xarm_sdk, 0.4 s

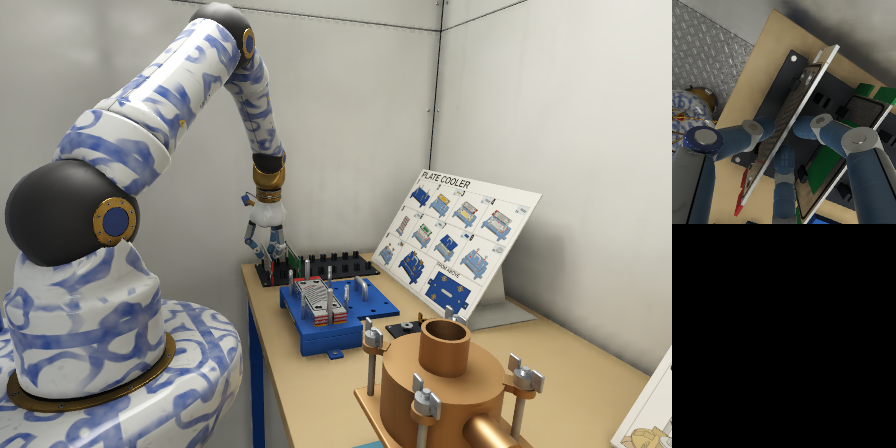R 456 400 911, 6 20 -98, 96 -27 0, 20, tips 0 -18 146, 15 9 146, -15 9 146. Base. Camera 53 -462 1232, 56 79 -25, 82 -57 2
arm.set_servo_cartesian([456.3, 400.4, 911.5, 179.9, -12.0, 74.2])
arm.set_gripper_position(117)
arm.move_thumb(0.0, -17.8, 146.4)
arm.move_index(15.1, 8.9, 146.4)
arm.move_middle(-15.5, 9.5, 146.3)
base.move(0.0, 0.0, 0.0)

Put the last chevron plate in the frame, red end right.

arm.set_servo_cartesian([456.2, 400.3, 911.5, 179.9, -12.0, 74.2])
arm.set_gripper_position(50)
arm.move_thumb(0.0, -10.6, 146.5)
arm.move_index(9.7, 5.7, 146.5)
arm.move_middle(-10.4, 6.4, 146.4)
base.move(0.0, 0.1, 0.0)
